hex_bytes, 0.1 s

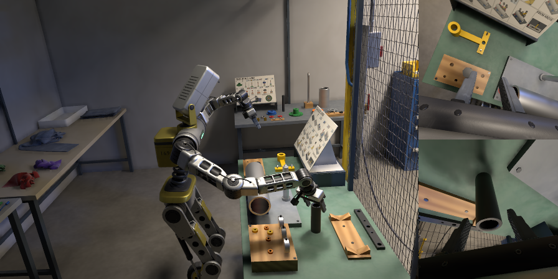R 397 865 1332, 35 89 31, -67 0 74, 68. L 227 675 1956, 41 91 -5, 10 -10 -99, 42. Base. Camera 1775, -3 35 94, 100 10 0

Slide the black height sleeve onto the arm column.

80080080080680080CBA68008008008008008009EB800800800
